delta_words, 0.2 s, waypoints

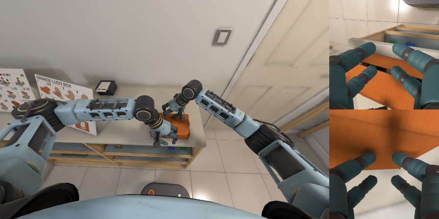R 22 503 364, -41 91 11, -90 -38 -21, 20, tips 18 -18 131, 19 18 131, -19 18 131, -19 -18 131. L 23 487 207, 41 90 -11, -91 42 2, 20, tips 18 18 131, 19 -18 130, -19 -18 131, -19 18 131. Base. Head 4 52. Camera 1448, 0 79 62, 100 0 0

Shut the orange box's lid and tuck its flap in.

R down 3 near 2 tipaway 0 open 2t500499500i500501500m500499500r500500500 L down 11 away 5 tipaway 0 close 1t500501500i500500500r500500500 B500500500
